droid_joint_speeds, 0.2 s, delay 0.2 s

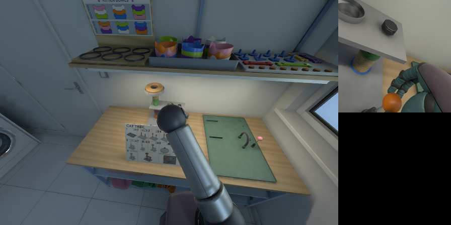R joints -39 56 -32 82 -6 21 57, 677 135 162, 2 0 -100, 90 -43 2, 26, tips 14 27 124, 24 68 125, 6 68 125, -10 43 56, -22 42 51. Torso joints 774. Base. Camera 25 165 864, 72 8 -69, 11 -99 0

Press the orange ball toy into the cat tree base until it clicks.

[0.00, 0.06, 0.00, -0.01, 0.01, -0.04, 0.02, 0.89, 0.000, 0.000, 0.000, 0.000, 0.000, 0.000, 0.000, 0.000, 0.000, 0.000, 0.000, 0.000, 0.000, 0.000, 0.000, 0.000, 0.000, 0.000, 0.00]
